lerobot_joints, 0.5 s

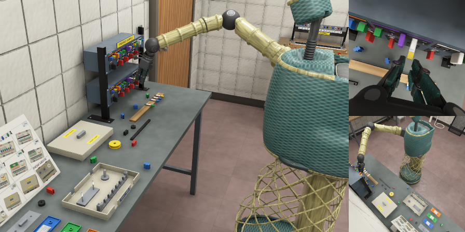R joints 116 28 51 79 -75 -56 44, 965 -182 1048, 34 0 -94, 1 -100 0, 19. Torso joints 671. Base. Camera 83 1638 1851, 30 -83 -46, -93 -35 4
{"j1.pos": 115.9, "j2.pos": 27.9, "j3.pos": 51.1, "j4.pos": 78.8, "j5.pos": -75.3, "j6.pos": -56.2, "j7.pos": 43.7, "grip.pos": 17, "t1.pos": 670.7, "forward.pos": 0.0, "left.pos": 0.0, "turn_left.pos": 0.0}

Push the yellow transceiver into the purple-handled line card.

{"j1.pos": 116.4, "j2.pos": 28.1, "j3.pos": 50.5, "j4.pos": 79.9, "j5.pos": -75.9, "j6.pos": -55.9, "j7.pos": 44.7, "grip.pos": 0, "t1.pos": 670.7, "forward.pos": 0.0, "left.pos": 0.0, "turn_left.pos": 0.0}
